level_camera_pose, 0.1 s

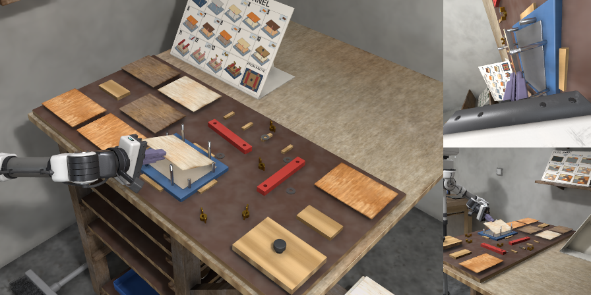R -153 869 1036, 67 37 64, -26 93 -26, 0. Base. Camera 1837, 0 63 77, 100 0 0
R462717509567537564474593474000 B500500500

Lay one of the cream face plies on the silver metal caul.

R462719509566538565473593473013
